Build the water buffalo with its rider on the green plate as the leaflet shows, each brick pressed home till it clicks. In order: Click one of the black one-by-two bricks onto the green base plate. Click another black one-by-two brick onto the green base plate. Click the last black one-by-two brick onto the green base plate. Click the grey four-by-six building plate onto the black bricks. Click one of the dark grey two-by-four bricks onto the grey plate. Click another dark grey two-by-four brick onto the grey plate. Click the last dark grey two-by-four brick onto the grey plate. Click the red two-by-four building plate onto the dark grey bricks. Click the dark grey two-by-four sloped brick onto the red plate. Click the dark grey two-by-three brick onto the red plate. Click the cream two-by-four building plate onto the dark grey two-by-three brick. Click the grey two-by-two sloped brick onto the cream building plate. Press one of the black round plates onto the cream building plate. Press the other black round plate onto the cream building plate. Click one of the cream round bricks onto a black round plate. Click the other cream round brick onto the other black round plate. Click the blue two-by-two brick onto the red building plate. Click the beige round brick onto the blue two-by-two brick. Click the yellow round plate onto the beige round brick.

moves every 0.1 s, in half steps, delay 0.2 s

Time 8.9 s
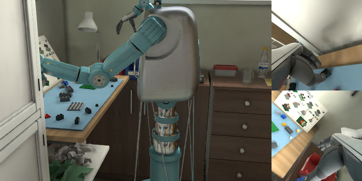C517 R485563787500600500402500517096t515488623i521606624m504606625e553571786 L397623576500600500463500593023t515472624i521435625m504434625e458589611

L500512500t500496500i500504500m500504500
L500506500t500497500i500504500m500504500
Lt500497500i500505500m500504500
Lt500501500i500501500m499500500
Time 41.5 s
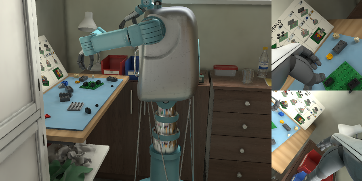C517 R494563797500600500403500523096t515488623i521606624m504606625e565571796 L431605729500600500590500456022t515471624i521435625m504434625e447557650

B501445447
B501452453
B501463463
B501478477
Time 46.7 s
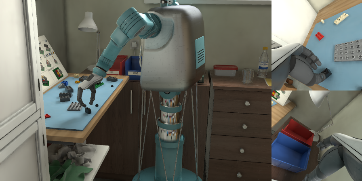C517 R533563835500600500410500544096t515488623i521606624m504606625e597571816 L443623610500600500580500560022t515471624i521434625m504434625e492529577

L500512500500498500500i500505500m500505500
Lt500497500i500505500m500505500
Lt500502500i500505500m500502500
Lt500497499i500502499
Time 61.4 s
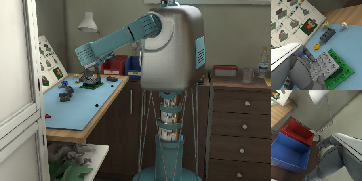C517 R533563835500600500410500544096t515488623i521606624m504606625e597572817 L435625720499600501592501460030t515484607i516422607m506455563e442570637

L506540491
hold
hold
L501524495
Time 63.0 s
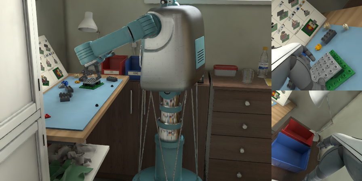C517 R533563835500600500410500544096t515488623i521606624m504606625e597571817 L435622719500600500592500460035t514487611i515417612m506457568e441568638

L509498511500502500500t501497499i501504499m500499502
L520494525502506499500t500499498i500502498m500500502
L540488546500512500500t500498500i500502500m500501500
L559484565500518500500t500496500i500504500m500500498e495504569
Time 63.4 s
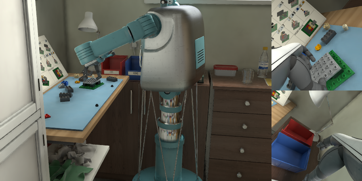C517 R533563835500600500410500544096t515488623i521606624m504606625e597571817 L436622721500600500591500459033t516486610i515420611m506456574e441569640

L574484583500522500500t500500499i500499499m500500501e499504587
L579490590500524500500m500500501e508508598
L577504587500524500500e518514590
L566520574500520500500e521516576
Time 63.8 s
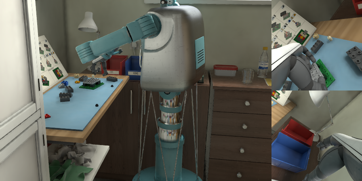C517 R533563835500600500410500544096t515488623i521606624m504606625e597571817 L449619736500600500585500447030t515484610i515422611m506457574e441570657

L544526548500514500500
L522526524
L507520507502502499500
L501512502
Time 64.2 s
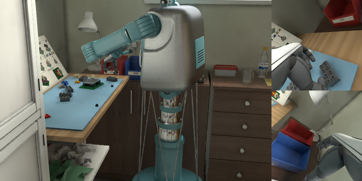C517 R533563836500600500410500544096t515488623i521606624m504606625e597572817 L461622749499600499578500437032t515486609i515420610m506457574e445573669

L500506500
hold
hold
hold
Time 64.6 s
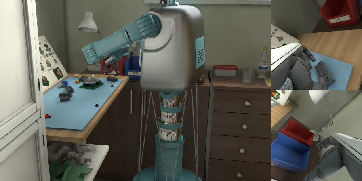C517 R533563835500600500410500544096t515488623i521606624m504606625e597572817 L462625749500600500578500437032t515486609i515420610m506457574e445574669

L504506495500502500500
L507510493
L506508494500502500500
L503504498
L502508499
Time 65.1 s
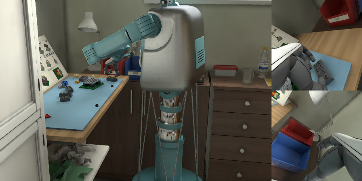C517 R533563835500600500410500544096t515488623i521606624m504606625e597572817 L462626748500600500577500436032t515486609i515420610m506457574e445575668

L500514500
L500512500
L500506500t501497498i501503498
L500506500t501495498i501505498
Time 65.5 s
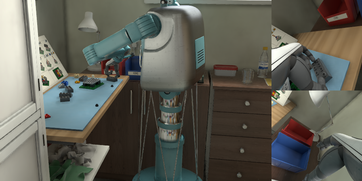C517 R533563835500600500410500544096t515488623i521606624m504606625e597572817 L463628748500600500577500436032t515486609i515420610m506457574e446576668

L500506500
Lt500500501i499500500
Lt500498500i500502500m500500499
Lt500496500i500505499m500500497
Lt500494499i501506499
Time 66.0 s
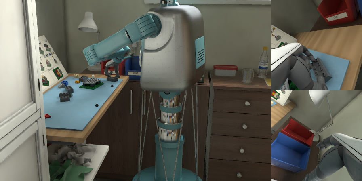C517 R533563835500600500410500544096t515488623i521606624m504606625e597572817 L463628748500600500577500436030t516484607i516422608m506457574e446576668

L500502500m500500497
L500490500m500500497
L495476496m500500497
L476460480500494500500m500500497
L452452459500486500500e476470461
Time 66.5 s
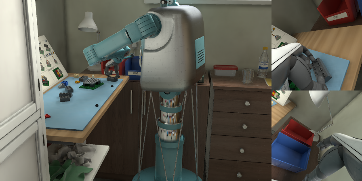C517 R533563835500600500410500544096t515488623i521606624m504606625e597572817 L463627748500600500577500436029t516484607i516422608m506457570e445575667

L431456441500478500500m500500497e473468441
L422468433500476500500e479472431
L423482435500476500500m500500497e486480431
L431494441500478500500e491486440
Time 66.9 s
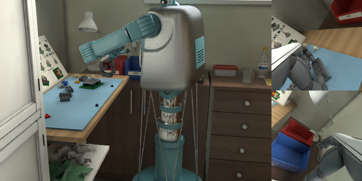C517 R533563835500600500410500544096t515488623i521606624m504606625e597572817 L452618739500600501584500445029t516484607i516422608m506457567e440569656

L451502458497484499500m500499498
L470506474498490501500
L485506488
L494506494500498500500
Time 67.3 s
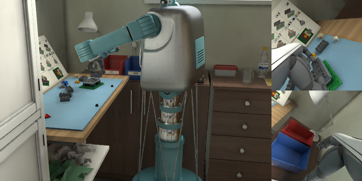C517 R533563835500600500410500544096t515488623i521606624m504606625e597572817 L439617728500600500590500457030t516484607i516422608m506456564e439567646

L497504499
hold
hold
hold
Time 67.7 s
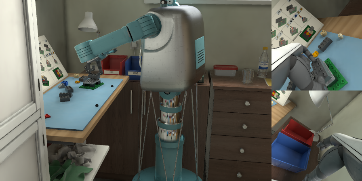C517 R533563835500600500410500544096t515488623i521606624m504606625e597572817 L437618727500600500591500458030t516484607i516422608m506456564e439568646

hold
L503504501500498500500
L504508500
L503508498500498500500
L502508499
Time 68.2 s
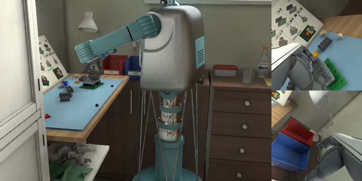C517 R533563835500600500410500544096t515488623i521606624m504606625e597572817 L438619727500600500591500459030t516484607i516422608m506456564e440568646

L502512499
L503518498
L504526495
L505532492
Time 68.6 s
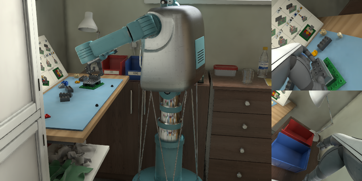C517 R533563835500600500410500544096t515488623i521606624m504606625e597572817 L438620727499600501591501460030t515484607i516422608m506456564e440569646

L506538491
L506540491
L506540491
hold
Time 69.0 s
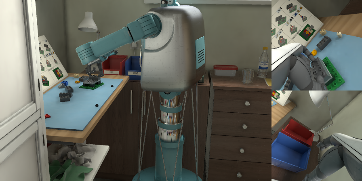C517 R533563835500600500410500544096t515488623i521606624m504606625e597572817 L439621727499600502591502460029t515482606i516420607m506456564e441570645

hold
L501524495
L499512498t501498501i501506500m500499499
L497508499t500499500i500502500m500500499
L499506498t500500499i500499501m500501500
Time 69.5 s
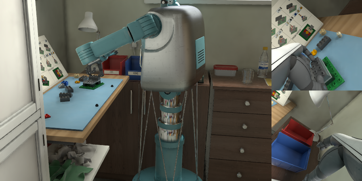C517 R533564835500600500410500544096t515488623i521606624m504606625e597572817 L439621727500600501592501460029t515482606i516420607m506456564e440570645

L498498501t499500500i499497503m500501501
L498490501t499502500i499496504e497488502
L498484501t499503502i499496505e495484503
L498482501t499504503
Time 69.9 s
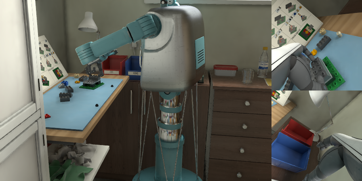C517 R533563835500600500410500544096t515488623i521606624m504606625e597572817 L438620727500600500591500460030t515483606i515419609m506456564e440569646

Lt500503504i500501501m500500505
Lt501503503m500500506
Li500502500m500500506
Lm500500506
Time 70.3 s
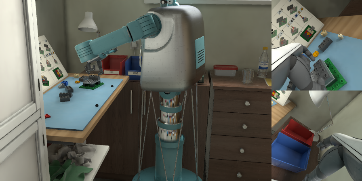C517 R533563835500600500410500544096t515488623i521606624m504606625e597571817 L438617727500600500591500460035t514487610i515417612m506456566e439568646

L502498499t500499499i500502499m500500505
L500492500t500497499i500504499m500500503
L497484502500504500500t500499498i500502498
L482488520500532500500t500498500i500502500
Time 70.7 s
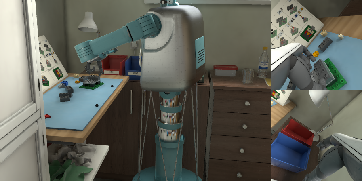C517 R533563835500600500410500544096t515488623i521606624m504606625e597571817 L438617727500600500591500459035t515487611i515419612m506456574e439567646

L466494537500564500500t500500499i500499499
L460500546500578500500
L458504547500580500500e490466495
L458508547500580500500
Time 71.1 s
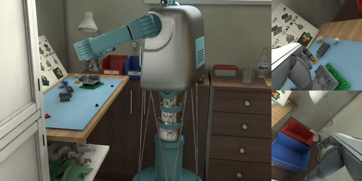C517 R533563835500600500410500544096t515488623i521606624m504606625e597572817 L434615732500600499575500434032t515486610i515421611m506456574e438563643

L458510547502580499500
L462514545502576499500
L462514542502570499500e497488556
L463516539503566501500
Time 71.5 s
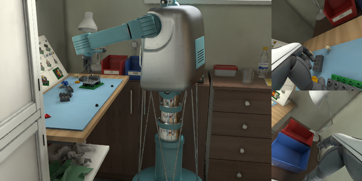C517 R533563835500600500410500544096t515488623i521606624m504606625e597571817 L425617742500600499528499404033t515486609i515420610m506456574e436557649

L463520539503562501500
L475526532502552499500
L485524521502536499500
L492520510501520502500
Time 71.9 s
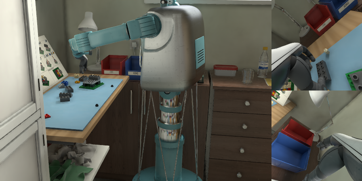C517 R533563835500600500410500544096t515488623i521606624m504606625e597571817 L418621750500600499482500402033t515486609i515420610m506456574e438560664

L497514502
L498508501
hold
hold
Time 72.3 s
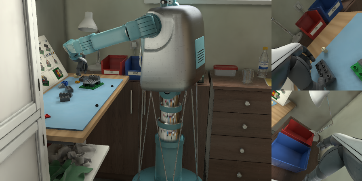C517 R533563835500600500410500544096t515488623i521606624m504606625e597571817 L417624752500600500469500405033t515486609i515420610m506456574e440563669

L499502498
L502506496500502500500
L506510494
L506508494500502500500
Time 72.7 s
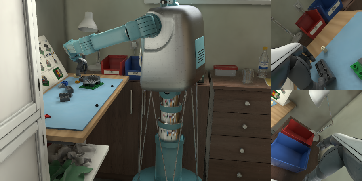C517 R533563835500600500410500544096t515488623i521606624m504606625e597571817 L417625752500600500469500405033t515486609i515420610m506456574e440563669

L502506496
L500508500
L500514500
L500512500
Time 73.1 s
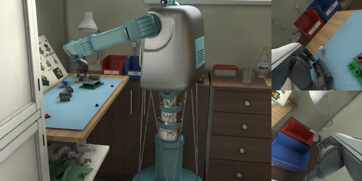C517 R533563835500600500410500544096t515488623i521606624m504606625e597572817 L417627751500600500468500405033t515486609i515420610m506456574e441564669

Lt501497498i501503498
L499508498t501495498i501505498
Lt501495498
Lt500499500i499500500
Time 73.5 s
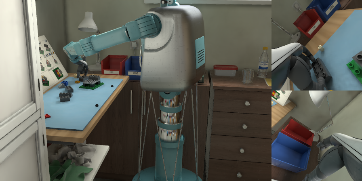C517 R533563835500600500410500544096t515488623i521606624m504606625e597572817 L417628751500600500468500405030t516484608i516422608m506456574e441565669

Lt500498500i500502500
Lt500496500i501505499m500500497
Lt500495500i501506499
L500502500m500500497
L500490500t500493498i501507498m500500497
L500472496498498501500m500500497
